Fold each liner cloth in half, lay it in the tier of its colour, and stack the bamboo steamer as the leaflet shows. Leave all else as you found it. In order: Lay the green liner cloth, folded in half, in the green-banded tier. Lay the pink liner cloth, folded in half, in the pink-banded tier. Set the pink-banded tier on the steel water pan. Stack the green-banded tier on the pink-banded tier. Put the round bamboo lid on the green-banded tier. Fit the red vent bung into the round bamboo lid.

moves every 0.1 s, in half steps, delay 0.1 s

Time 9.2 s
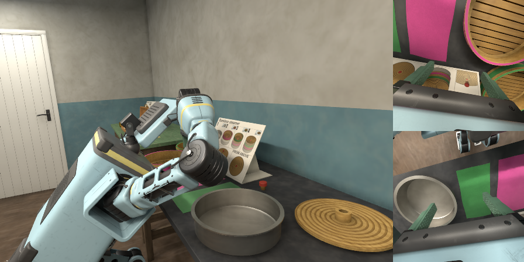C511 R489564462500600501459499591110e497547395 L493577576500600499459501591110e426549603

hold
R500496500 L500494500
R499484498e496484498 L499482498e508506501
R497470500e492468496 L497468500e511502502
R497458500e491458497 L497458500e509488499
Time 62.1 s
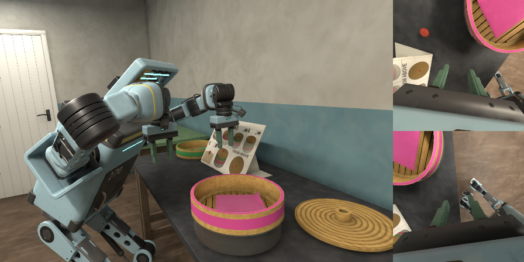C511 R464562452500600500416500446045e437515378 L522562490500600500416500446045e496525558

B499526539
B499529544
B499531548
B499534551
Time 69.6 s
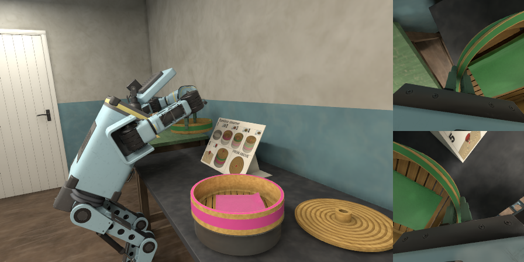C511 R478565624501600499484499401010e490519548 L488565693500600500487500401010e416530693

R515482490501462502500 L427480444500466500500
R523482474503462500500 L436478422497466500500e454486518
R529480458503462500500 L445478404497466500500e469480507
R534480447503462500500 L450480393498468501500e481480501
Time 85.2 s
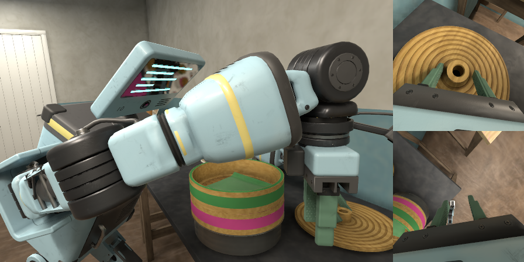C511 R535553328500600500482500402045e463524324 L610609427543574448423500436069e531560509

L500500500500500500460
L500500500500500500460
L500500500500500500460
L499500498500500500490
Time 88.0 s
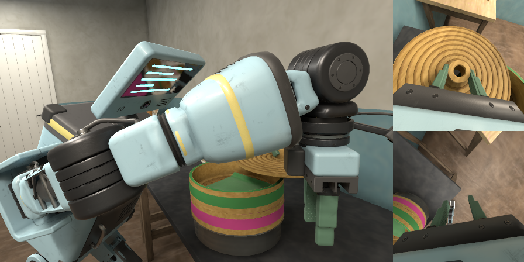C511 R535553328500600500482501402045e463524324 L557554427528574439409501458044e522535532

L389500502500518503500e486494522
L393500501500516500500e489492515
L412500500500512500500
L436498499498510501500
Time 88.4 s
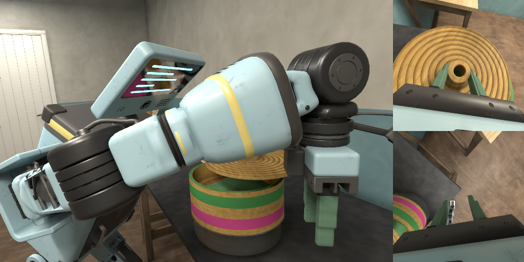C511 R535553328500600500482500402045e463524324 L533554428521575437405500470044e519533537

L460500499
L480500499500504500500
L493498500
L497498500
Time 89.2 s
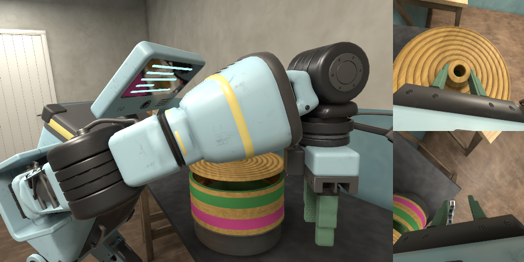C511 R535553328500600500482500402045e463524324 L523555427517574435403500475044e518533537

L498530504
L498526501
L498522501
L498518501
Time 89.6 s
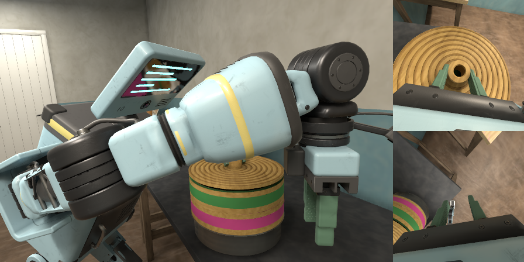C511 R535553328500600500482500402045e463524324 L522561428516574435403499475044e518536538

L500510500
L500502500
hold
hold
L500502500500500500524
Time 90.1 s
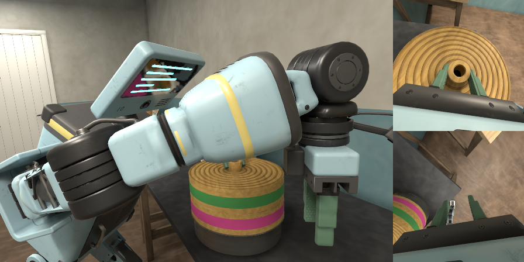C511 R535553328500600500482500402045e463524324 L522563428517574435403500475044e518537539

L500500500
hold
L500496500
L500480500
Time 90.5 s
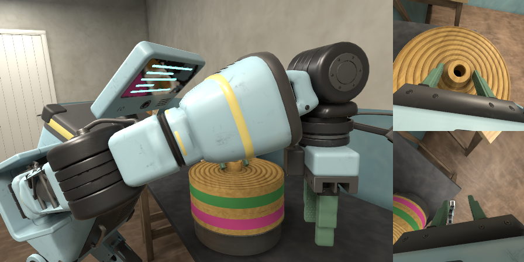C511 R535553328500600500482500402045e463524324 L522563428517574435403500475068e518537539

L500460500e498480497
L500442500e495468493
L500430500
L500438500
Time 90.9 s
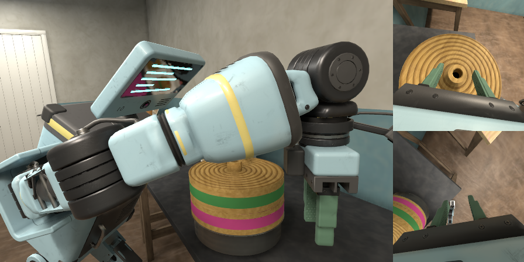C511 R535553328500600500482500402045e463524324 L522553428517574435403500475068e518533538

L500454500
L502476499
hold
L500500500
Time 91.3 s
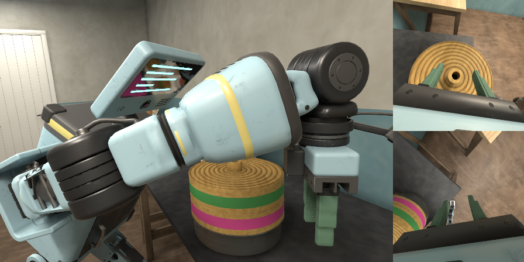C511 R535553328500600500482500402045e463524324 L522545428517574435403500475068e518529536

hold
B499501501
B495505511
B489513527
B482520543
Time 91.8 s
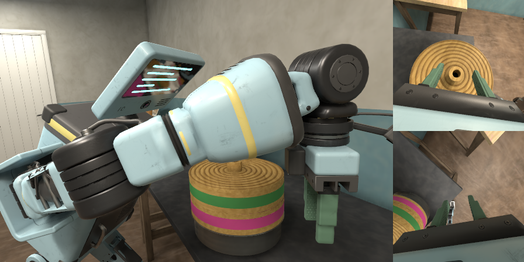C511 R537554332500600501484501401045e463524326 L522545431518574436404500473068e516529538

B478524550
B479523547
B485517535
B493508517
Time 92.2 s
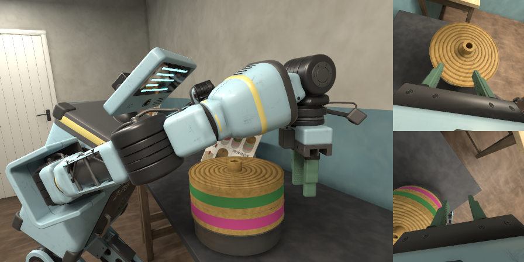C511 R545553365500600500498500400045e474524346 L517545461527574438408500460068e497529564

hold
hold
hold
hold
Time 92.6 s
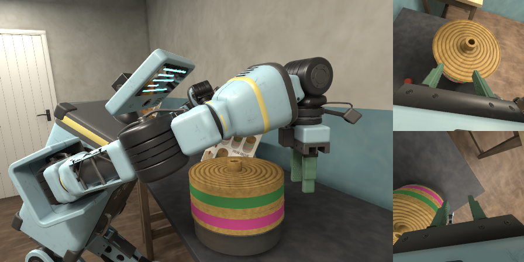C511 R547553366500600500499500400045e476524350 L517545462528574439409500458068e493529569

hold
hold
hold
L520502515508500504500
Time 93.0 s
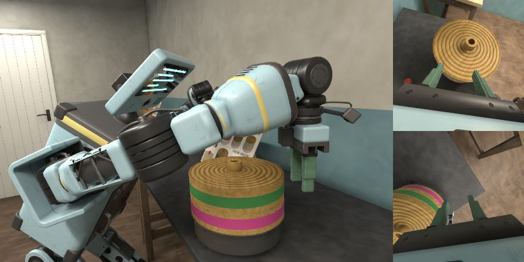C511 R547553367500600500499500400045e476524350 L517545463528574439409500458068e493529569

L543504534517500507500
L565516548525500512500
L576528557532500514497
L576546557532500514500
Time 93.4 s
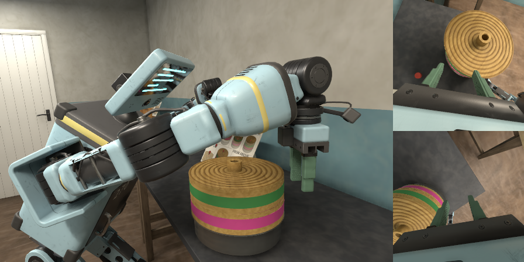C511 R546553367500600500499500400045e476524350 L527547471523584450409500458066e494529567

L569562554531500513500
L563576549527500511500e516512484
L558582545524498510500
L557584543523498508500
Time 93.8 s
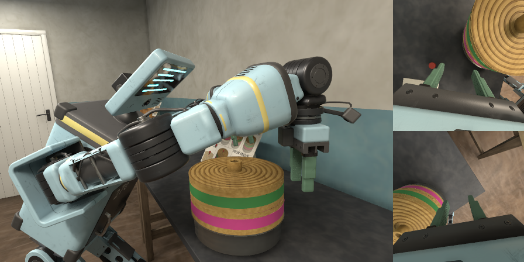C511 R546553367500600500499500400045e476524350 L542561482513594469409499459065e498531563

L557584543523500508497
L555584544524500510500
L554584543524500510500
L553582541521500510500
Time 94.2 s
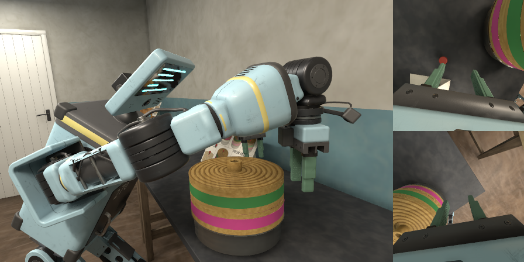C511 R546553367500600500499500400045e476524350 L554579491506599486409499458062e502537559

L550576541520500508500
L538564530516500506500e518516473
L523550516509500503497e512510479
L509532506504500499497
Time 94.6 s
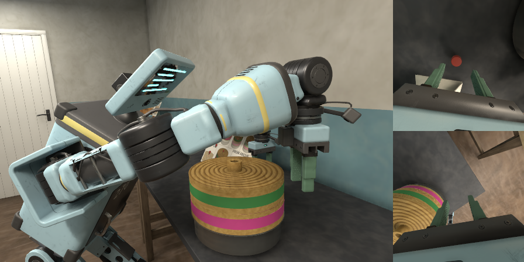C511 R547553367500600500499500400045e476524350 L563595499500600499409499459062e507542553

L502518503502500499500
R500500500 L500508500
hold
hold
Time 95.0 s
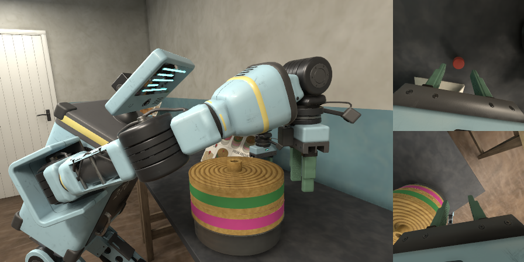C511 R547553367500600500499500400045e476524350 L564599499500600500409500459059e507543552

hold
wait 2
L498522501500500500497
L496542501
L496550501
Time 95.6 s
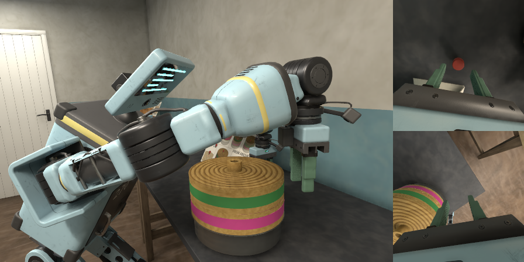C511 R546553367500600500499500400045e476524350 L563602499500600500409500459056e507544552

L497544500
L498532501
L500518500
L500506500
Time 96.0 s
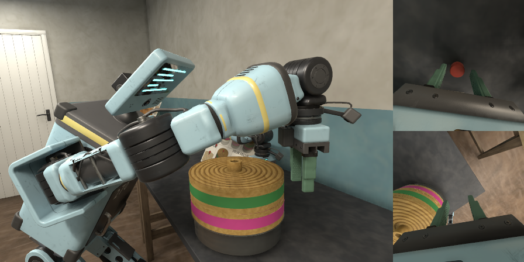C511 R547553367500600500499500400045e476524350 L563610499500600500409500458056e508548552

hold
L500500500498500501460
L500500500498500501460
L500500500500500500460
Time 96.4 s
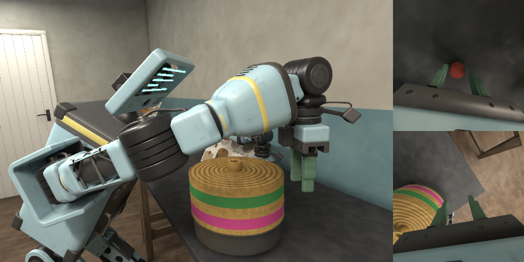C511 R547553367500600500499500400045e476524350 L563610499500600499409500459042e508549552

L500500500500500500465
hold
hold
L500474500
L500444500
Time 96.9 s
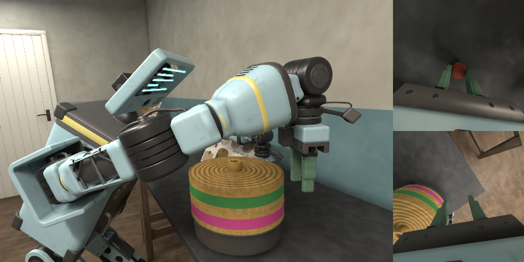C511 R547553367500600500499500400045e476524350 L563610499500600499409499459032e508549552

L500412500
L500396500
L500388500e496444491
L500388500
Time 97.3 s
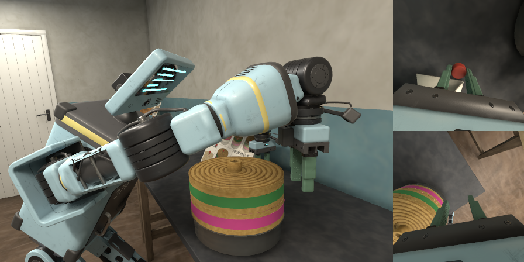C511 R547553367500600500499500400045e476524350 L563590499500600499409500459032e507542552

L500386500503498500500
L500386497
L495390489
L486396476
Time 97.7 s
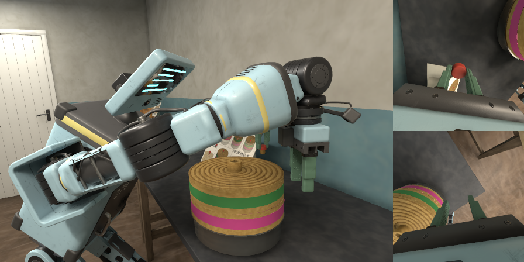C511 R547553367500600500499500400045e476524350 L563566499500600500409500458032e506530548

L472410453
L462428431
L452456417
L446478408e500474458
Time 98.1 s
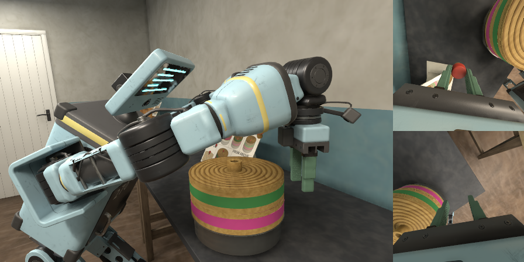C511 R546553367500600500499500400045e476524350 L556548487500600500409500458032e506521540

L444494405
L443498403
L441500402
L441500402
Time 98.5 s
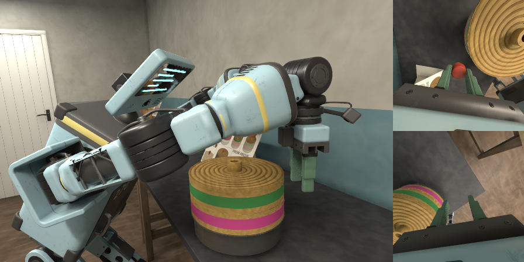C511 R547553367500600500499500400045e476524350 L544546467500600500409500458032e506517530

L443500401
L444500402
L444500405
L446500408e486484431
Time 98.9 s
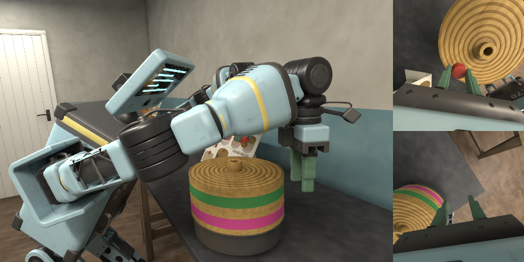C511 R547553367500600500499500400045e476524350 L531546446500600501409500458032e507515516

L455500424
L466500444
L480500465
L489500481
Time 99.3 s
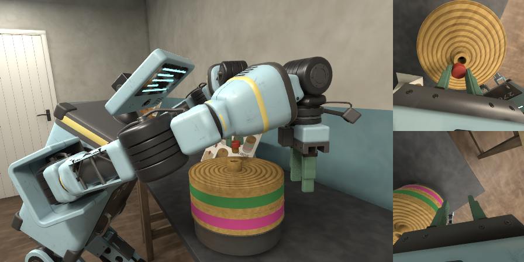C511 R546553367500600500499500400045e476524350 L522546431499600501409500458032e504512503

hold
L499500498
hold
hold
L503514500
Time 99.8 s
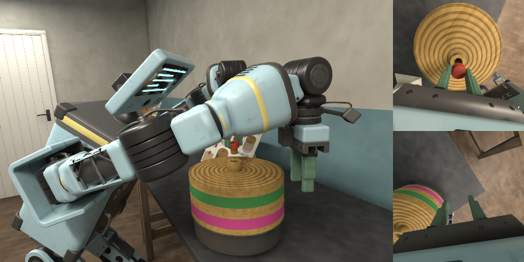C511 R547553367500600500499500400045e476524350 L522546429499600500409500458032e504512501

L503526500
L501530502
L500526500
L500524500
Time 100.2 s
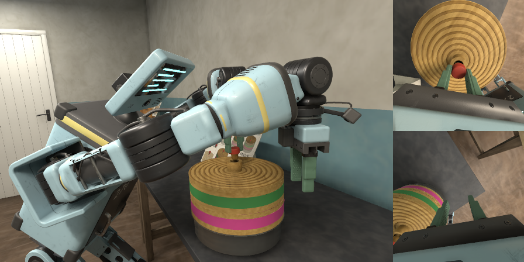C511 R547553367500600500499500400045e476524350 L522551429499600500409500458032e505514502

L500524500
L501524502
L503530500
L503532500500500500500
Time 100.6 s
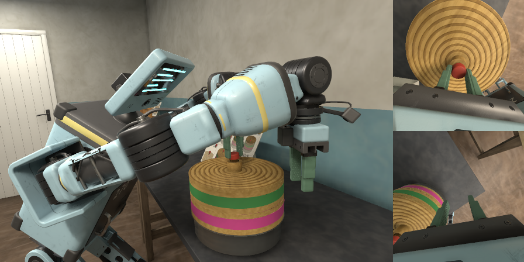C511 R546553367500600500499500400045e476524350 L522555429500600500409500458032e506516502

L503530500
L503522500
hold
hold
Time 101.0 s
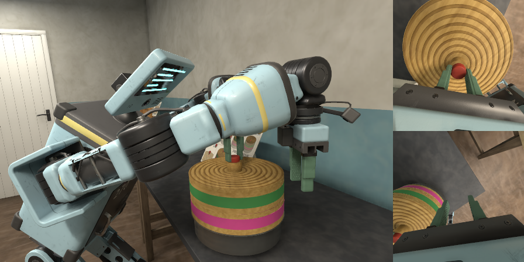C511 R546553367500600500499500400045e476524350 L522557429500600499409499458032e507517503

L501512502
L500504500
L500496500
L500490500
L500488500
hold
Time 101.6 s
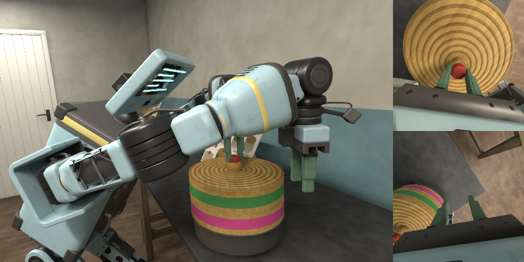C511 R547553367500600500499500400045e476524350 L522557429499600500409500458032e507517503

hold
hold
L500506500
L500514500500500500526
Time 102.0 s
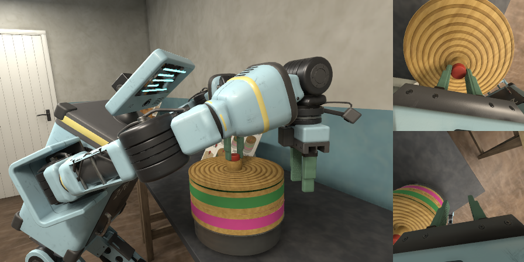C511 R547553367500600500499500400045e476524350 L522556429500600500409500458032e506517503

hold
L500500500
hold
L500494500
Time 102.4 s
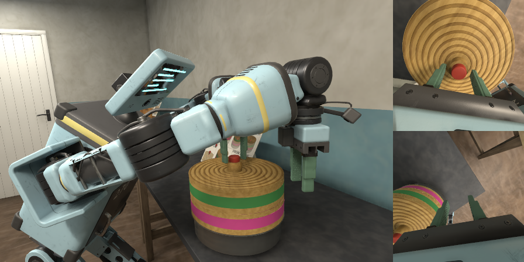C511 R547553367500600500499500400045e476524350 L522558429500600500409500458058e507517503

L500476500
L501452504500500500504
L504436527
L510434554500500500505
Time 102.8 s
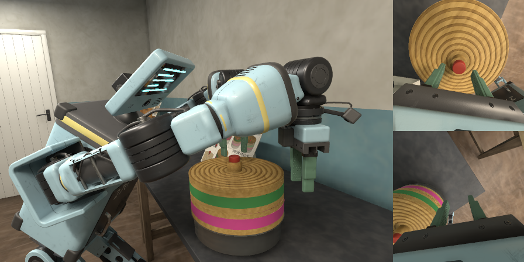C511 R547553367500600500499500400045e476524350 L522551430499600500409500458062e506515502

L515454582
L520478598500500500506e500490588
L521490604
L519492604500500500505
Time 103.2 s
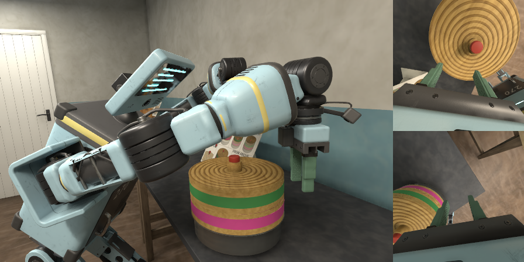C511 R547553367500600500499500400045e476524350 L526542448500600499409500458073e505511516

L517492598
L517492588
L514494566
L508496543
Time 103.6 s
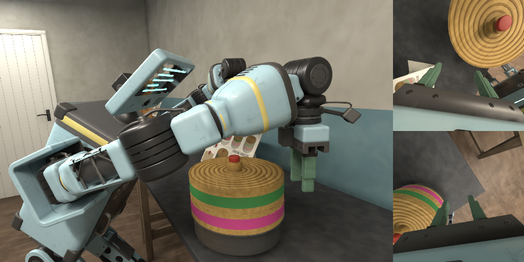C511 R547553367500600500499500400045e476524350 L529540468500600499409499458078e504513534

L504498519
L502500506503500500503
hold
L500500500500500500500
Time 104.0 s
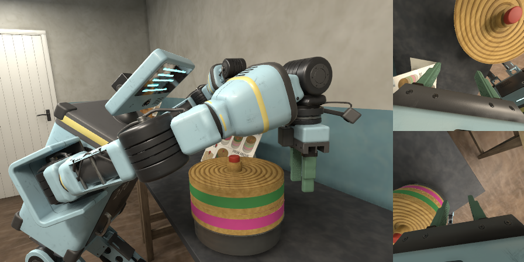C511 R546553367500600500499500400045e476524350 L530540472500600500409500458081e503514538

hold
hold
hold
hold
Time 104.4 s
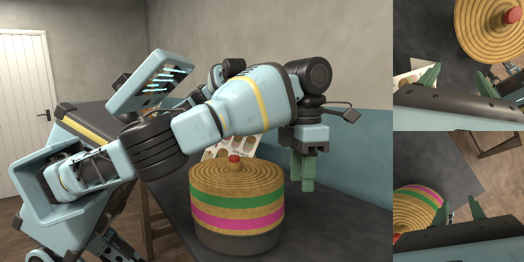C511 R547553367500600500499500400045e476524350 L530540472500600500409500458081e503514538

hold
hold
hold
hold
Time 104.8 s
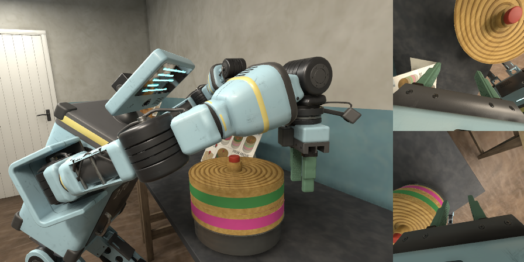C511 R547553367500600500499500400045e476524350 L530540472500600500409500458081e503514538

hold
hold
hold
hold
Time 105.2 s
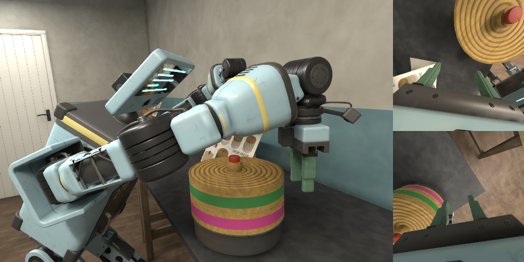C511 R547553367500600500499500400045e476524350 L530540472500600500409500458081e503514538

done
